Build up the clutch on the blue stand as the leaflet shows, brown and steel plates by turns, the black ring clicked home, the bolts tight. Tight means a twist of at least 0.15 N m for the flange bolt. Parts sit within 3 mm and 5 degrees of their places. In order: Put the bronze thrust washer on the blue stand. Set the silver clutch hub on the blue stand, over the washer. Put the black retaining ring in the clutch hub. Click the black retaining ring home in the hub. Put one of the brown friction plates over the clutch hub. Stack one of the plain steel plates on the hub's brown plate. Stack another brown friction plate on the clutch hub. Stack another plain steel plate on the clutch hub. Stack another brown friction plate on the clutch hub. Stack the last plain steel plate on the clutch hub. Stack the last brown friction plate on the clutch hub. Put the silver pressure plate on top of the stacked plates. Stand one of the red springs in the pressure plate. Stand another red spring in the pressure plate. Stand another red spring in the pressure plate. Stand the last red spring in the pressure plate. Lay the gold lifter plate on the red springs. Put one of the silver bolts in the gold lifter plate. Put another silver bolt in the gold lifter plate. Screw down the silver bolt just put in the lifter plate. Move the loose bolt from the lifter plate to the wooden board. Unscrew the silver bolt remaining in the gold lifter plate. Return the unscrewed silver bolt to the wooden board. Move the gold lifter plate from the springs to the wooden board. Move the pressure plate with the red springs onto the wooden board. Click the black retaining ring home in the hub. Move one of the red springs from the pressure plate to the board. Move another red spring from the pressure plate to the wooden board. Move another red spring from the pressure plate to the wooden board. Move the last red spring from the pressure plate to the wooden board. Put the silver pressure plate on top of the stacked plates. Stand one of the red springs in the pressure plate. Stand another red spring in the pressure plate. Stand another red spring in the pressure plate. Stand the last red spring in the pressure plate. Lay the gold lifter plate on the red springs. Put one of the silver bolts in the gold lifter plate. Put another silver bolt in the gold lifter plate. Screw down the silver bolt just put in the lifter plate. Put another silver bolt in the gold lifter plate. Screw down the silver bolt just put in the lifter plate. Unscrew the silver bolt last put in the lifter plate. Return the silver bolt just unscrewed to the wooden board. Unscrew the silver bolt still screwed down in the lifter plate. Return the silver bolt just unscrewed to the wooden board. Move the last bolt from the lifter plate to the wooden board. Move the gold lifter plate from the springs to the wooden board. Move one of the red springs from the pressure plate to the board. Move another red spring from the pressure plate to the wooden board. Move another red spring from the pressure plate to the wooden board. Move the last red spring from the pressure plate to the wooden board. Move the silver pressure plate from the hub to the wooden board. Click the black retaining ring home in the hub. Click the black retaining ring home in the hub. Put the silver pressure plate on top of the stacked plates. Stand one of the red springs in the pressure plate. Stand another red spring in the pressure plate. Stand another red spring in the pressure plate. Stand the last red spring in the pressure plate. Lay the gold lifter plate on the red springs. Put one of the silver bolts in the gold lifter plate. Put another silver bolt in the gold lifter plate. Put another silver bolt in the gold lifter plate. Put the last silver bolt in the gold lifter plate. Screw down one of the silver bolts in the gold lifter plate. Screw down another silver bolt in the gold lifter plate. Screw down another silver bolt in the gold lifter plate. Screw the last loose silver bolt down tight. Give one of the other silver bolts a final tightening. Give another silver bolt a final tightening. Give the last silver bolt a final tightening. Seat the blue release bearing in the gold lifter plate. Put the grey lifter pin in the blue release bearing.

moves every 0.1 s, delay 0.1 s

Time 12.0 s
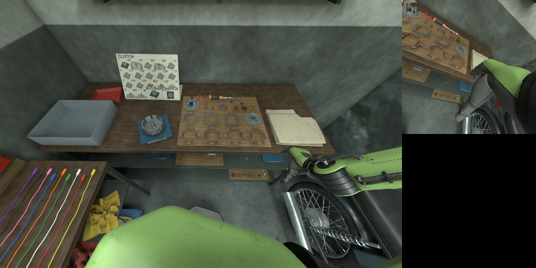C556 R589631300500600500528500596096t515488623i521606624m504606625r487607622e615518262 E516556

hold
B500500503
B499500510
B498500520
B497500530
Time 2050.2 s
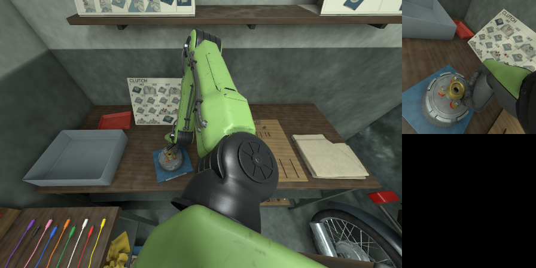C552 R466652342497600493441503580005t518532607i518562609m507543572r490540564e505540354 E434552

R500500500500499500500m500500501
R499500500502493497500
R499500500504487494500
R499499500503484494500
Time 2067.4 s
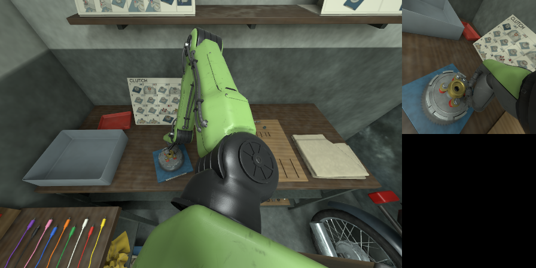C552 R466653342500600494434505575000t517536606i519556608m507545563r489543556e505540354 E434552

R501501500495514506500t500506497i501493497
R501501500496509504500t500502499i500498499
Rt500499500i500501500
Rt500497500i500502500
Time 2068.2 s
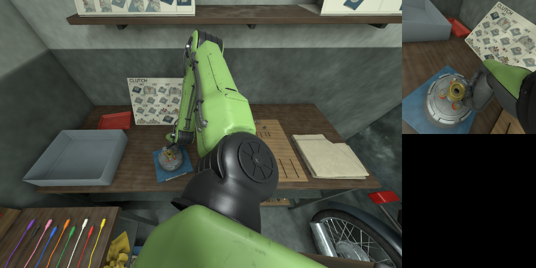C552 R466653342492599489447506585005t517532607i518560608m507545563r489543556e506541355 E434552

Rm500499508r501497507
Rm500500506r500499506
Rm500500505r500500504
Rr500500503
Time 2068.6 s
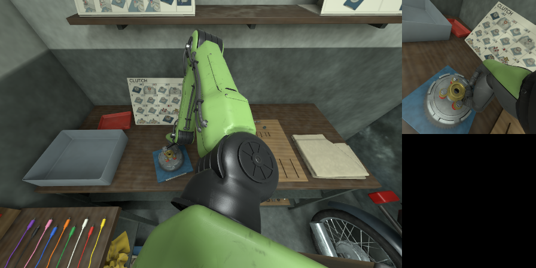C552 R466653342492599489447506585004t517533606i518562608m507543571r490540564e506541355 E434552

hold
hold
R500499500502496498500
R499499499504492496500
R499499499504491496500
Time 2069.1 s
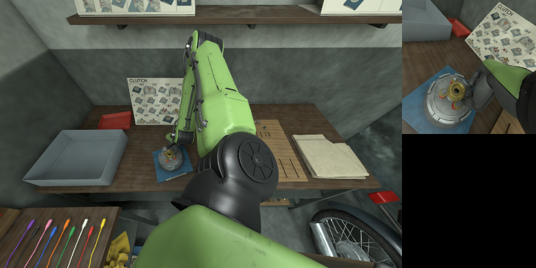C552 R466653342493599490445505584004t517533606i518562608m507543574r490540566e506540355 E434552

R499500499504491496500
R499500500504488495500
R499500500504484494500
R500499501501483495500
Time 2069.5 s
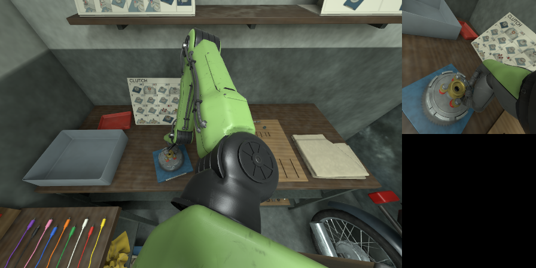C552 R466653342501600496433504574004t517533606i518562608m507543574r490540566e504540354 E434552

R500499500498483497500
R501499500496483500500
R500500500496482502500
R500500500497482504500
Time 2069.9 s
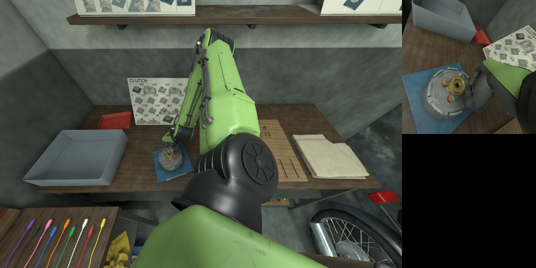C552 R466653342507600496417508555004t517533606i518562608m507543574r490540566e516541355 E434552

R500500500499483505500
R500500500501483506500
R499499499504483505500
R499499499507483502500
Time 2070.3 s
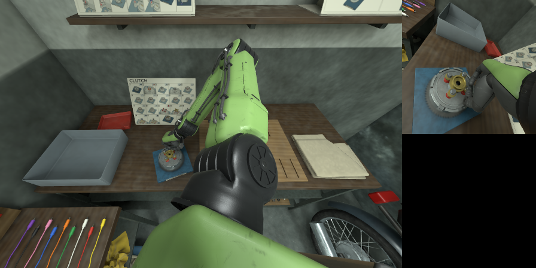C552 R466653342502600495405503531004t517533606i518562608m507543574r490540566e533548354 E434552

R499500498508483500500
R499500499508483499500
R499500499507484498500
R500500499504490499500
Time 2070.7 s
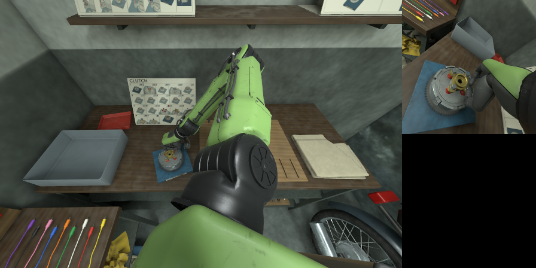C552 R466653342500600506400500505004t517533606i518562608m507543574r490540566e537550353 E434552

hold
hold
Rt500504501i500495500
hold
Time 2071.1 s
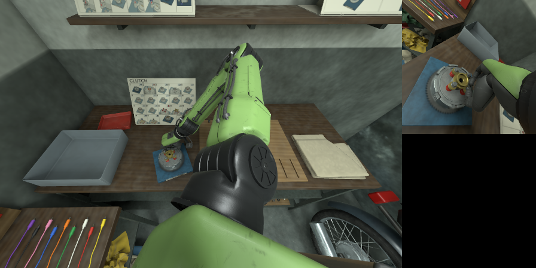C552 R466653342500600510400501497004t517533606i518562608m507543574r490540566e536549354 E434552

Rt500504500i501495499
Ri501494500
Rt500497500i501495500
Rt500499498i500497498
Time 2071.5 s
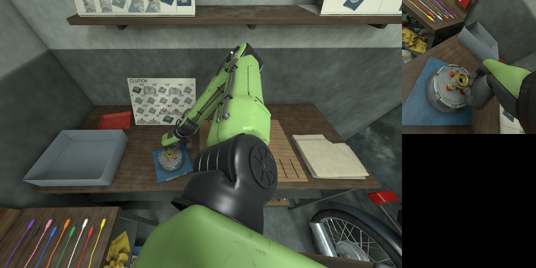C552 R466653342500600510400501497000t517536607i519557608m507543574r490540566e536549354 E434552

Rt501504497i501496496m500500497r500500498
Rt501507496i501494495r500500497
Rm500500497
Rt501507497i502492496m500500497r500500497
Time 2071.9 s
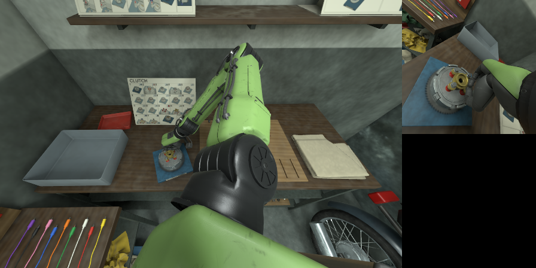C552 R466653342500600510400501497000t518535606i519556608m507543572r490540564e536549354 E434552

R500500500500501500500m500500497r500500497
R500500500497507500500m500500497
R501500500494513501500m500500497r500500497
R501500500493515502500
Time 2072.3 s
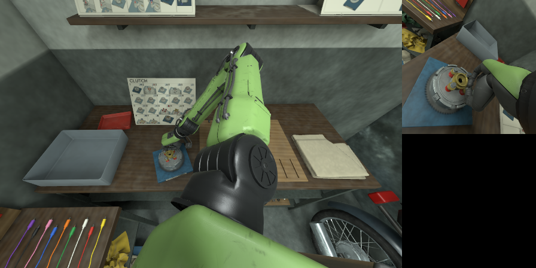C552 R466653342501600508400501501000t518536606i521556608m507543568r490540561e535549354 E434552

R501500500493516502500m500500497r500501497
R501500500494516500500
R501500500494516498500
R501500500496516495500m500501498r500501499
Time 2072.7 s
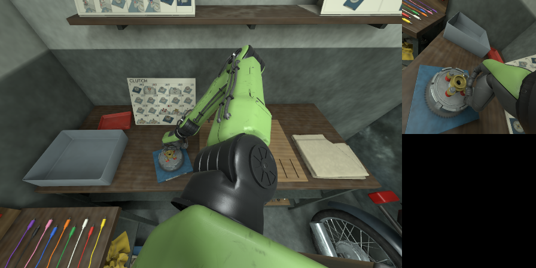C552 R466653342500600498403500524000t518536606i521556608m507543565r490541558e537550353 E434552

R501500500499516494500
R500500500501516495500
R501500500503516496500m500501499r500501499
R501500500504516498500t500506497i499493496
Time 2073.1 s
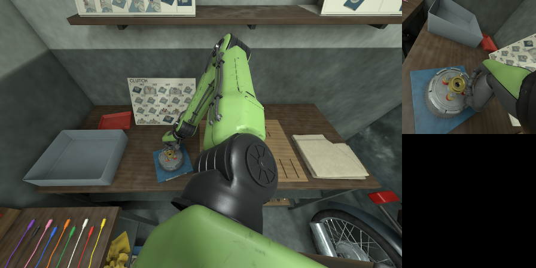C552 R466653342506600494412508547000t518536606i521556608m507544563r490542557e523543355 E434552

R500500499504516500500t500505497i499494496r500501499
R501500499502516502500t501506497i500493496
R501501499501516504500t501505497i501494497
R501501500498516505500
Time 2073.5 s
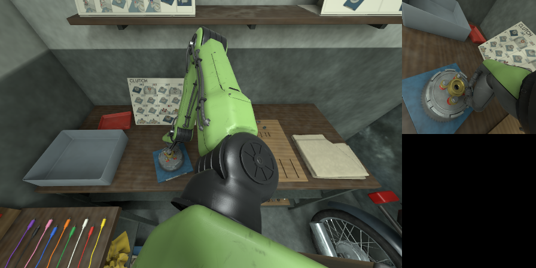C552 R466652342505600497426506567000t518535606i519556608m507545562r490543556e508539355 E434552

R501501500496514506500t500504498i500496498
R501501500497509504500t500502499i500499499
Rt500499500i500501500
Rt500498500i500502500
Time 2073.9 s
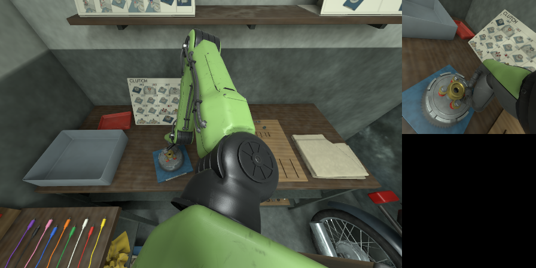C552 R466653342497600493440503580000t518535606i519556608m507545562r490543556e504540354 E434552

R500500499t500496500i500504500
Rt500498500i500505500m500499502r500499502
Rm500498507r500499505
Rm500498507r500499505
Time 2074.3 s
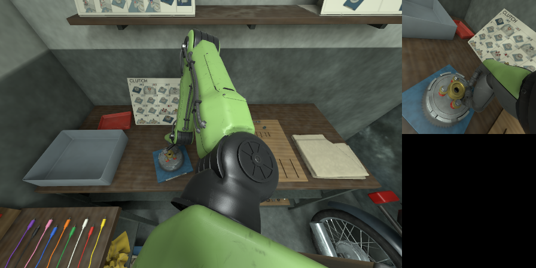C552 R466653342497600493441504580005t518532606i519559608m507545563r490543556e503540354 E434552

Rm500499507r500499505
Rm499500505r500499505
Rm499501504r500499505
hold
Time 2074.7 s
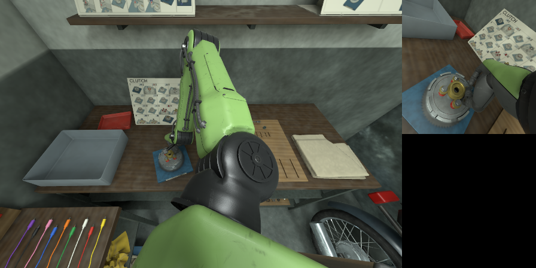C552 R466653342497600493441504580004t518533606i519561608m507543571r490541562e503540354 E434552

hold
R500500500502493497500m500500501
R499499500503486495500
R499499500502484495500
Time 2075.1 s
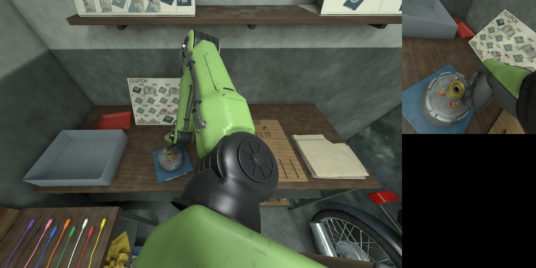C552 R466653342499600494438504578005t518533606i519561608m506544574r490541566e504540354 E434552

R500500500501484496500
R500500500499484497500
R499500500497484499500
R500501500496484501500
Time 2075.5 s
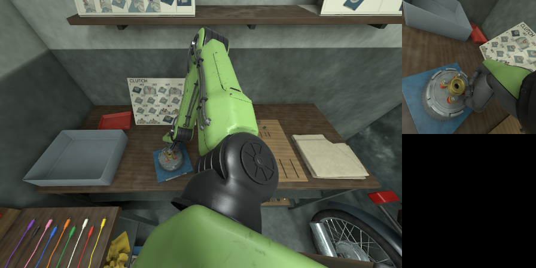C552 R466653342507600496421508561005t518533606i519561608m506544574r490541566e511540355 E434552

R500501500496484503500
R500500500498484505500
R499500500499484506500
R499500499502484506500
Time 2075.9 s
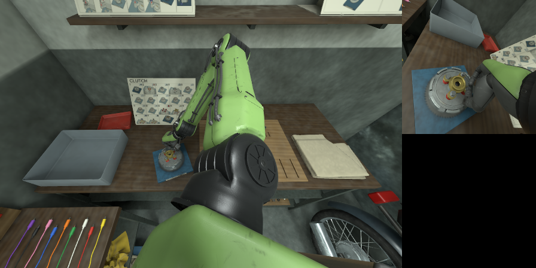C552 R466653342505600493408507539005t518533606i519561608m506544574r490541566e527545355 E434552

R499500499504484505500
R499500499506485502500
R499500499506485500500
R499500499506484499500
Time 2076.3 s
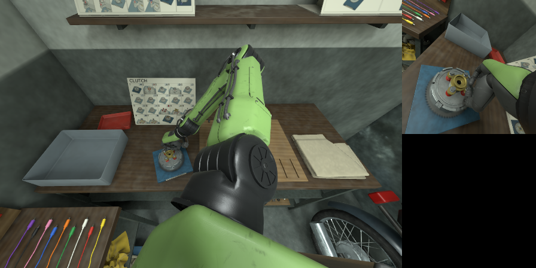C552 R465653342499600499401500517005t518533606i519561608m506544574r490541566e537550353 E434552

R500500499506485498500
R500500499504491499500
hold
hold
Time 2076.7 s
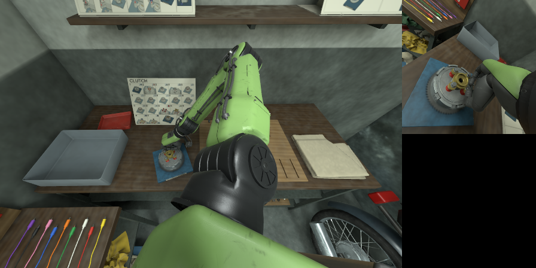C552 R466653342501600507400501497005t518533606i519561608m506544574r490541566e535549354 E434552

Rt500504501i500495500
Rt500505500
Ri500495500
Rt500498500i501494500
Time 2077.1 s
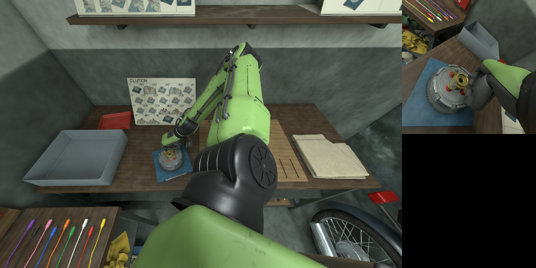C552 R465653342500600507400501497001t518535607i519558608m506544574r490541566e535549354 E434552

Ri500499499
Rt500501498i500497497m500500499r500500499
Rt500504497i500496496m500500497r500500497
Rt501505498i501495498
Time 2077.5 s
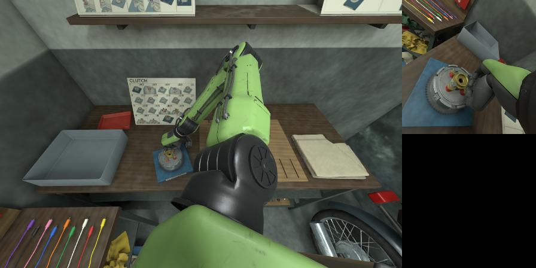C552 R465653342500600507400501497001t518534606i519556608m506544574r490541566e535549354 E434552

R501500500500501500500t501505498m500500497r500500497
R501500500497506500500i501494497m500500497r500500497
R501500500495512501500t500507497i501493496m500500497
R501500501494515501500i501492496m500500497r500500497
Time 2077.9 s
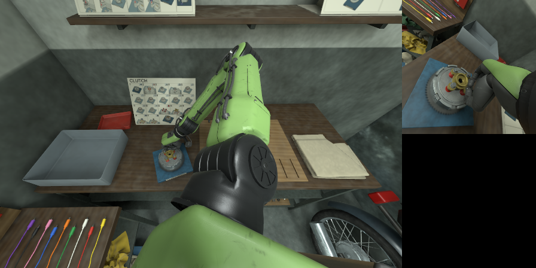C552 R465653342501600505400501501000t518535606i519556608m506544570r490541562e535549354 E434552

R501500500493516501500t501508497m500500497
R501500500494516499500m500500497r500501497
R501500500495515497500m500500497
R501501500497515495500m500500497r500501498
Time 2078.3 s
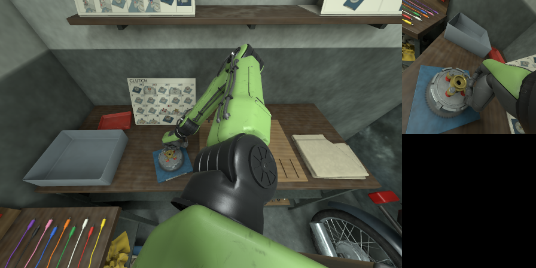C552 R465653342500600496403501524000t518535606i519556608m506544566r490541559e535549354 E434552

R501501500500516494500
R501500500502516495500t500507496m500501498r500501499
R501500499503516496500
R501500499503516498500
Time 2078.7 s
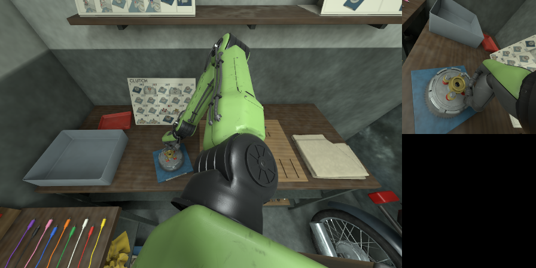C552 R466653343506600493411508546000t518535607i519556608m506544563r490542557e523543355 E434552

R501500500503515500500
R501500500503515501500
R501500499502516503500
R501500500499516505500
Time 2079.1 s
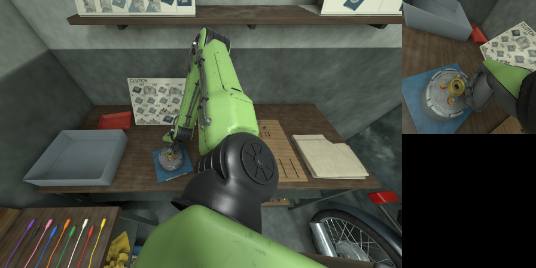C552 R466653343506600496425507565000t518535607i519556608m506545562r490543556e509540355 E434552

R502500500496515506500
R502500500495515506500
R502500500494514506500t500505497i501493496
R501500500496508504500t500502499i500498499
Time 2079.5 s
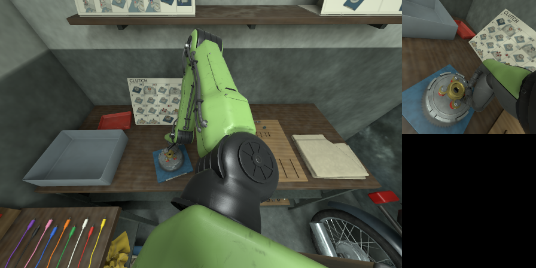C552 R466653342496600492442504581000t518535607i519555608m506545562r490543556e505540354 E434552

Rt500499500i500501500
Rt500498500i500502500
Rt500496500i499504500
Rt500497500i499506500m500500502r500499501
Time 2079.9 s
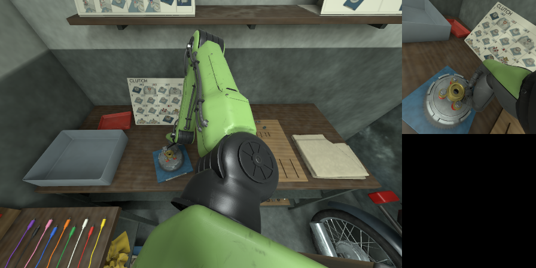C552 R466653342492599489447505585001t518535606i519556608m506545562r490543556e507541355 E434552

Rt500499500m500499506r500499505
Ri500502500m500499509r500498506
Rm500499507r500498506
Rm500500502r500499505
